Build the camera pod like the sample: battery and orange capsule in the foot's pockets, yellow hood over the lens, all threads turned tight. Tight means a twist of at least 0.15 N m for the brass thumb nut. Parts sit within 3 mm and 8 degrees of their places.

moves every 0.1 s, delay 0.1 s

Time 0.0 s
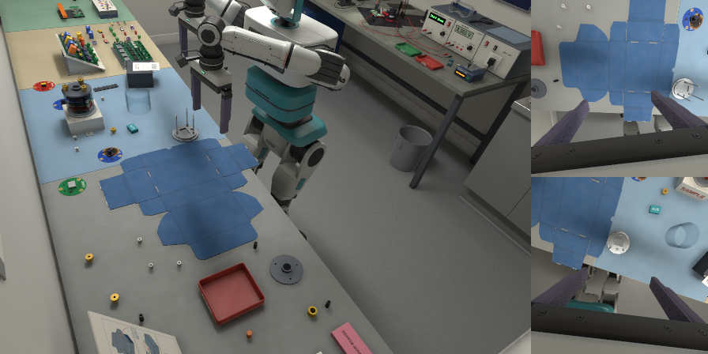C542 R453664571500600500434500575128e425608640 L475664488500600500434500575128e549609479

hold
R500503500 L500503500
R500510500e500509500 L500510500e500509500
R500518500e500518500 L500518500e500518500
R500523500e500523500 L500523500e500523500
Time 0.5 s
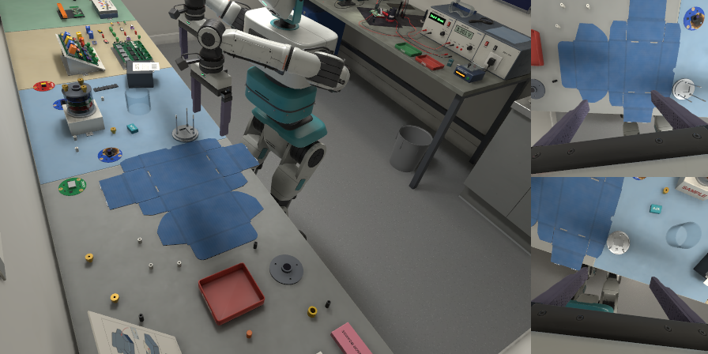C542 R453668571500600500434500575128e425612639 L475669488500600500434500575128e549613479

R500524500e499523500 L500524500e500523499
R500522500e500521500 L500522500e500521499
R500516500e501518500 L500516500e500518501
R500507500e501511500 L500507500e500511502
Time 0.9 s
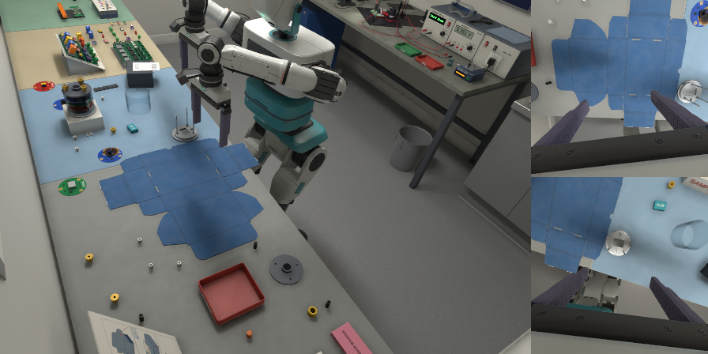C542 R453678571500600500434500576128e425622640 L475678488500600500434500575128e549623479

L500501500
hold
hold
hold
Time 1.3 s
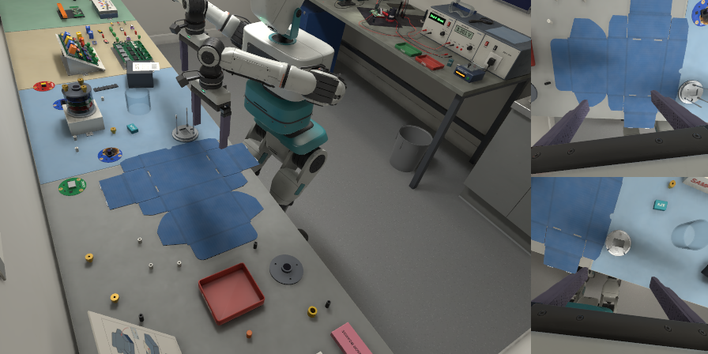C542 R453678571500600500434500575128e425622639 L475678488500600500434500575128e549623479

hold
B500500504
B500500511
B500500520
B500500529
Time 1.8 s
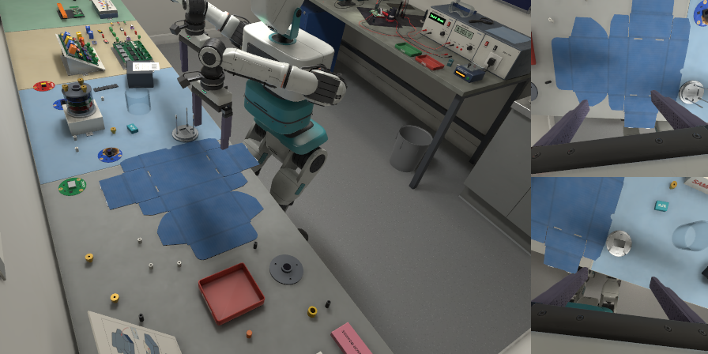C542 R454678569500600500433500574128e424622636 L478678487500600500433500574128e553623480

L501500499 B500500537
R500500499 B500500545
B500500552
B500500558
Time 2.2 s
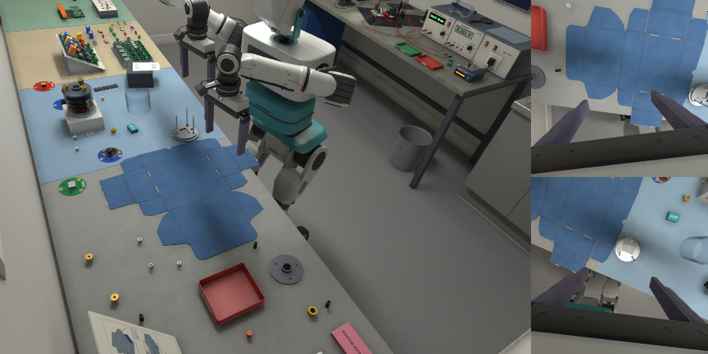C542 R458678558500600500424500565128e420622619 L492678479500600500424500565128e569623482

B500500563
L501500500 B500500568
R501500500 B500500573
B500500577
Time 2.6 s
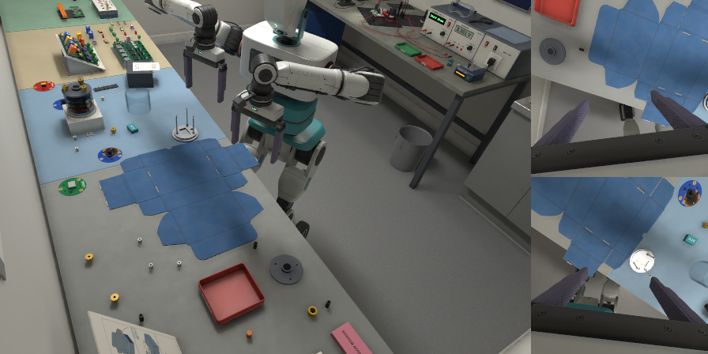C542 R468678542500600500413500549128e418622593 L517678472500600500413500549128e593623490

B499500579
B499500580
R500500500 B500500580
B500500580
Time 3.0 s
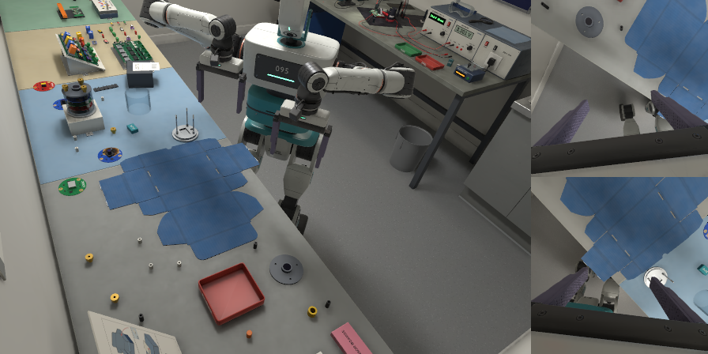C542 R484678526500600500403500526128e423622563 L549678470500600500403500526128e618623506

B500500579
B500500576
B500500573
B500500569
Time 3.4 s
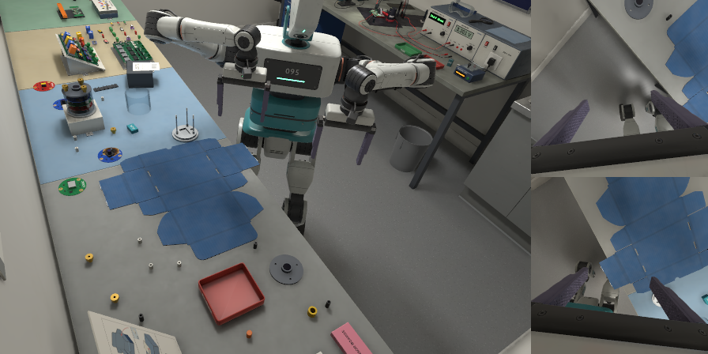C542 R503678514500600500400500502128e435622536 L579678475500600500400500502128e637623526

B500500564
B500500558
B500500552
L499500500 B500500545
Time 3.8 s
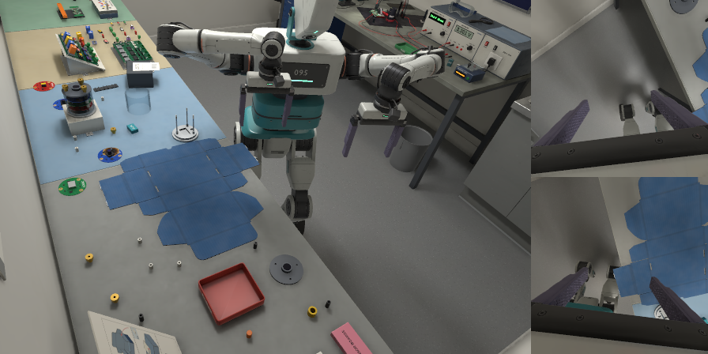C542 R520678508500600500401500483128e448622517 L602678484500600500401500483128e649623545

B500500537
R499500500 B500500529
B500500520
L499500499 B500500512
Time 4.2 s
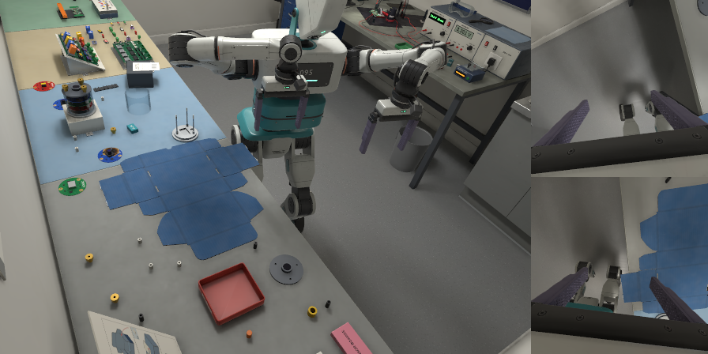C542 R530678506500600500404500473128e456622509 L614678491500600500404500472128e653623555

R499500500 B501500505
B508500504
B520500509
B533500517
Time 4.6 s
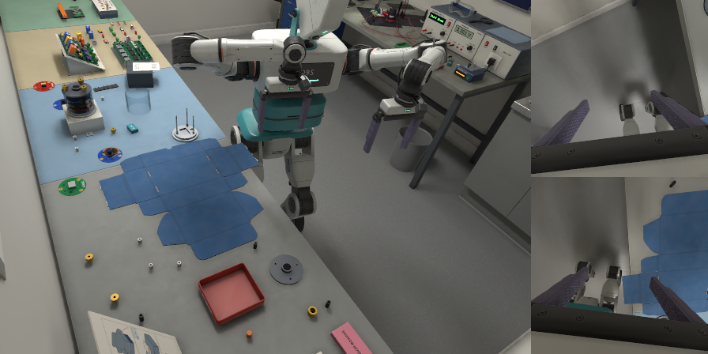C542 R532678504500600500404500470128e459622503 L616678490500600500404500470128e655623553

B544501522
L501501499 B552502526
B558502529
B562502532
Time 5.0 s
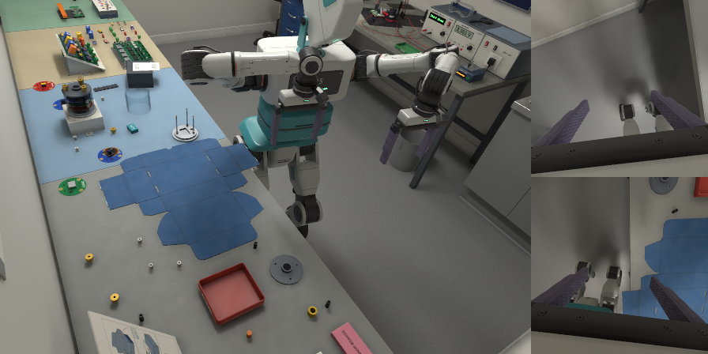C542 R545678484500600500407500464128e474623476 L631678477500600500407500464128e665623541

B562501532
R501500500 B560501531
B556502528
B549502525
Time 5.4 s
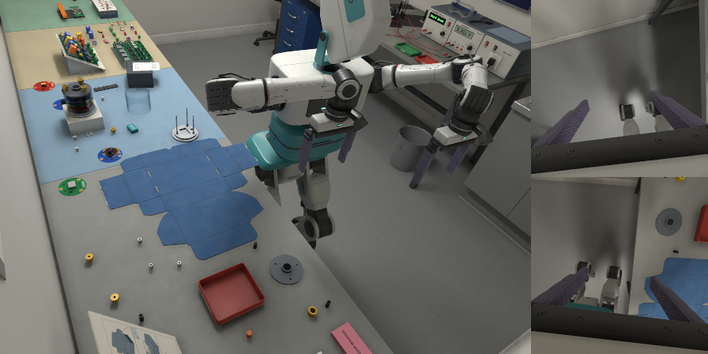C542 R565678458500600500411500455128e494622445 L651678460500600500411500455128e679623528

B540501521
B529500515
R498500501 B517500509
hold
